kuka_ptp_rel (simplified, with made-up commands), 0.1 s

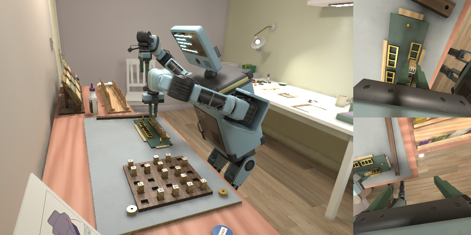R joints 168 62 -105 105 -55 116 -132, 365 -350 1258, 0 0 -100, 0 -100 0, 110. L joints 134 -1 -94 92 -70 86 1, 388 -89 1065, 0 0 -100, -100 0 0, 16. Torso joints 436. Base. Camera 761 1087 1509, -38 -86 -35, -92 39 4

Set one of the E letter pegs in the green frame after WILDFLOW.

R: PTP_REL {A1 0.03, A2 0.05, A3 0.01, A4 0.04, A5 0.01, A6 0.02, A7 0.01}
L: PTP_REL {A1 -0.44, A2 -0.10, A3 -0.43, A4 0.28, A5 -0.49, A6 -0.51, A7 0.27}
L: GRIP(0.4)
